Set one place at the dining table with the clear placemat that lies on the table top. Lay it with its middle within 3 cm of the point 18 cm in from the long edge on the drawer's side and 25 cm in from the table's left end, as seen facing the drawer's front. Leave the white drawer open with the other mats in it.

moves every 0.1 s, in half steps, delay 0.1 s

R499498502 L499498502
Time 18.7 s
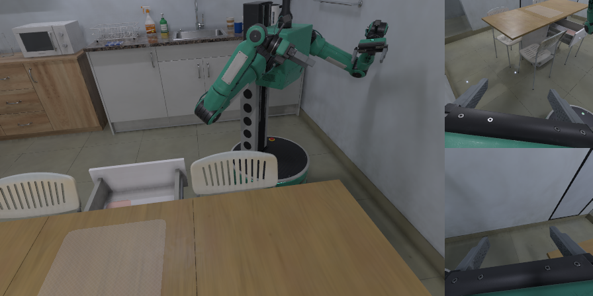C533 R574568481585546475488470405110e476619508 L662589556453551428422515561110e709627658

R493500490503502503500
R481504470511504509500
R469510444518506513500
R460512420524508518500
R456512406528512519500
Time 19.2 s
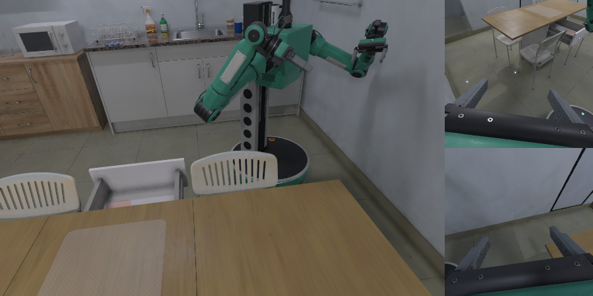C533 R568570469579557478487481403110e476614505 L662589556453551428422515561110e709627658

R459510401530514518500
R464510398530514516500
R468510397529516515500
R470516403527520515500
R470524411525522516500
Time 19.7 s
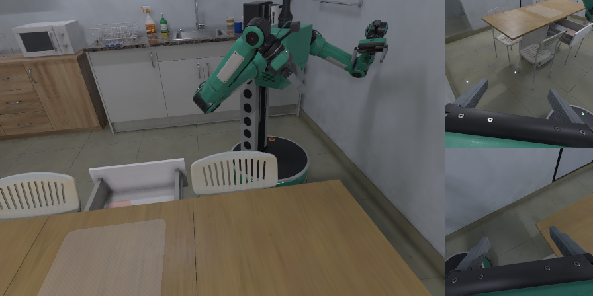C533 R560573443568572486477504403110e478602499 L662589556453551428422515561110e709627658

R462540419519528515500e505464488
R445554426508534512460e495496504
R432558430499536511460e487514514
R424554430494536508460
R421544429493536506460
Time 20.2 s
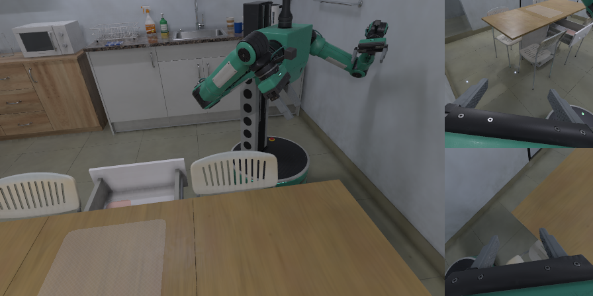C533 R546586421555581478450510414063e478596498 L662589556453551428422515561110e709627658

R418538426493536506460
R418532424493536504466
R414526427493536504500
R409522430493536504500
R406518433493536504500
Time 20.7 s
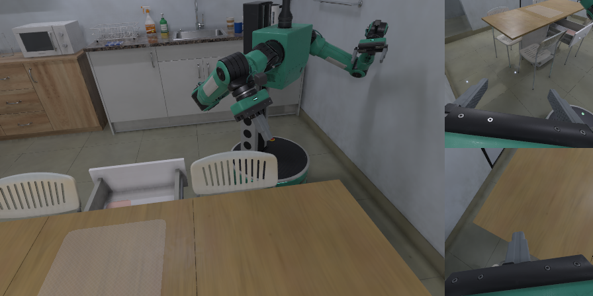C533 R522596399539581456423503437000e477599500 L662589556453551428422515561110e709627658

R403516436493538504500
R397514440493538504500e499484496
R395516447493540504500
R393516454493540506500
R391518461493540504500
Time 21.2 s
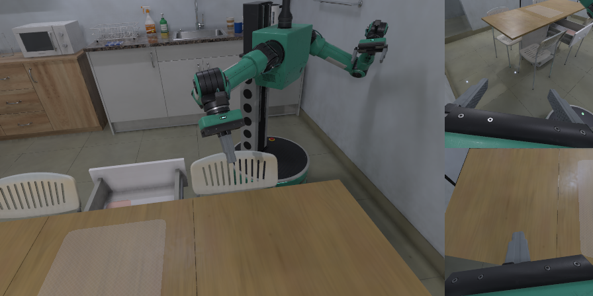C533 R495602382519580442406498467000e477597499 L662589556453551428422515561110e709627658

R391522467491540505500
R389528476491540505500
R391534482491538505500
R392540487489538505500
R393546491489538505500
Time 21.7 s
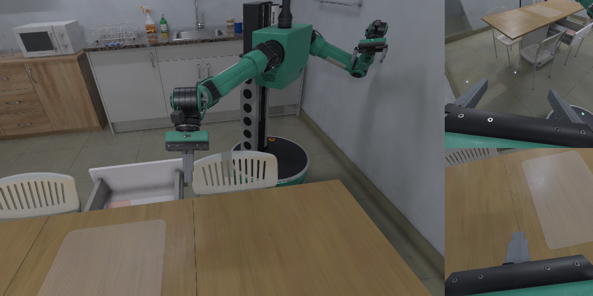C533 R466611375494575435400494502000e476598500 L662589556453551428422515561110e709627658

R394552495488538503500
R400556500488538503500
R405564502486536502500
R411570503485534500500
R424566503487530499500e505496494
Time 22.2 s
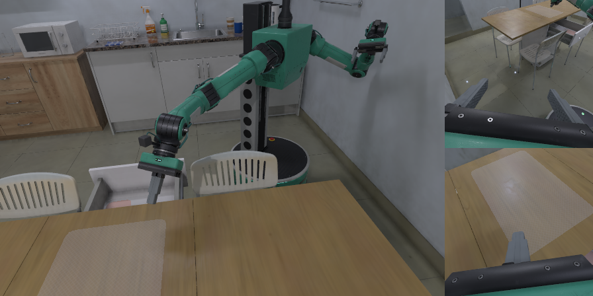C533 R439629373471569433407496536000e476601501 L662589556453551428422515561110e709627658

R442554502489524499500e511492487
R457540504491518498500
R471528502493514498500
R484516503496508499500
hold
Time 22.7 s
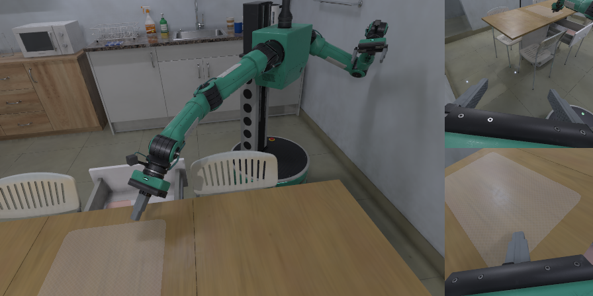C533 R429639372462565434413500550000e479600497 L662589556453551428422515561110e709627658

hold
R499496504
hold
R501496504
R505508503
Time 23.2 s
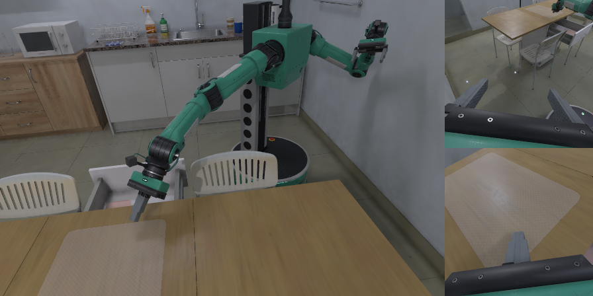C533 R428640373462565434413500550000e479600497 L662589556453551428422515561110e709627658

R509524502
R510532499
R508530500
R505520503
R502514506500498500500
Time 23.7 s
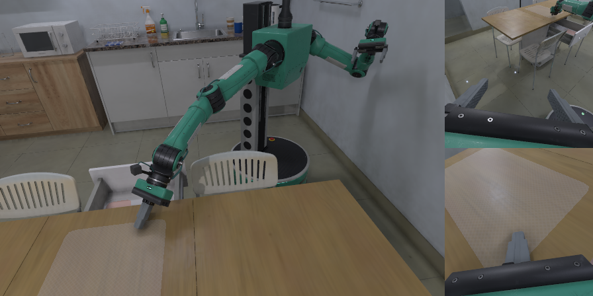C533 R430647372461564434414500550000e482602496 L662589556453551428422515561110e709627658

R502512506
R500510506
R500508506
hold
hold
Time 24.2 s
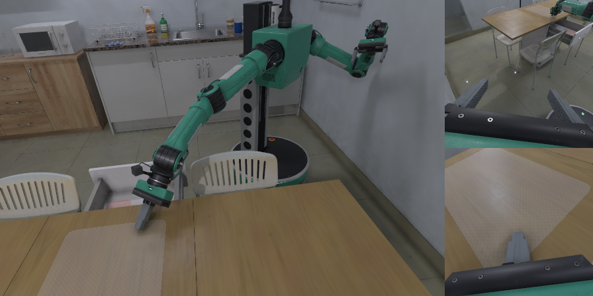C533 R430647372462564433413500550000e482602496 L662589556453551428422515561110e709627658

R504508507
R514506513503500497500
R528506519505498496500
R548506528509496495500
R568506533512494492500
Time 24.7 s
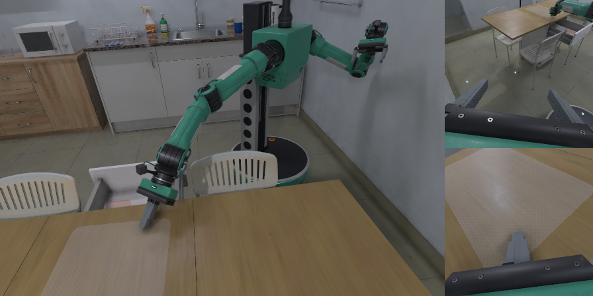C533 R437647374464566434412500548000e476604501 L662589556453551428422515561110e709627658

R586506538512492492500
R600506538511490495500
R606506536509488495500
R607506534507488496500
R609506531507488496500
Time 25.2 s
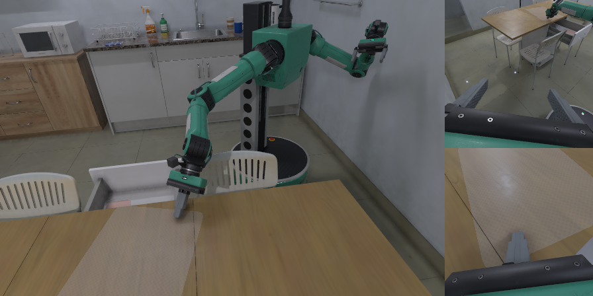C533 R463648383472572436408500540000e469609511 L662589556453551428422515561110e709627658

R610506529507486496500
R612506526505486496500
R611504524506486498500
R612504520506484498500
R613504517503482497500
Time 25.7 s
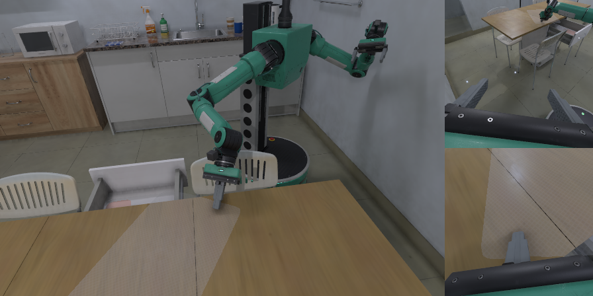C533 R493648390481575436404499528000e469611512 L662589556453551428422515561110e709627658

R613504517503482497500
R615504515504482499500
R615504511504482499500
R615504509504482499500
R616504506503482497500
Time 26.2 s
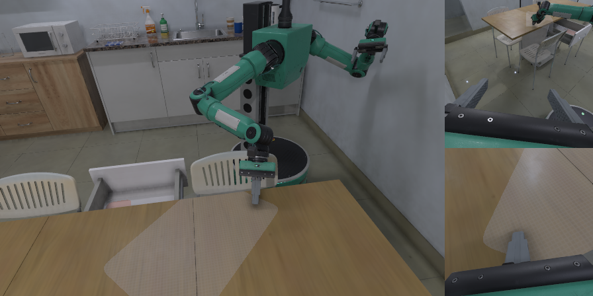C533 R523648393491576435401499512000e474606505 L662589556453551428422515561110e709627658

R616504504501480498500
R616502500502480499500
R615502496502480499500
R616502490501480498500
R613502486499482498500
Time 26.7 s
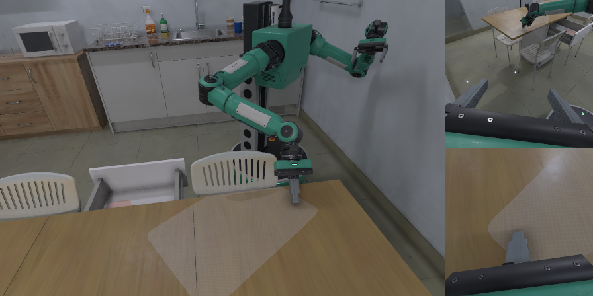C533 R551648392502576435400499497000e482591493 L662589556453551428422515561110e709627658

R610502479500482500500
R608502471500482500500
R604500456498484499500
R594502442497486497500
R574502425495490497500
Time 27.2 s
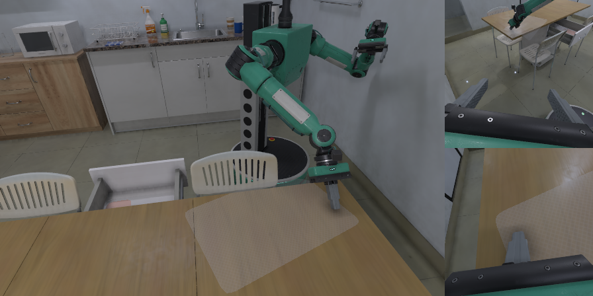C533 R581648381512575435402500481000e519561477 L662589556453551428422515561110e709627658

R550502413
R526504416493494504500
R510502447496498499500
R503502480499502496500 L501500502
hold
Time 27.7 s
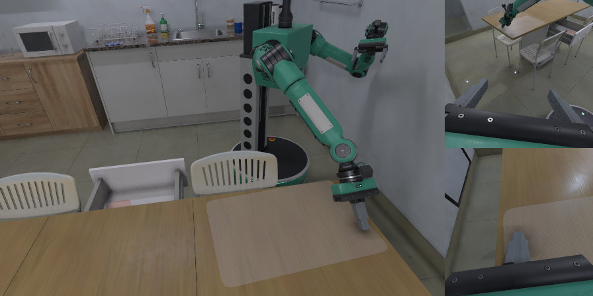C533 R589648365514572432402500479000e541562473 L662589556453551428422515561110e709627658

hold
hold
R497482503
R490462501500502500500
R473436499498504501500
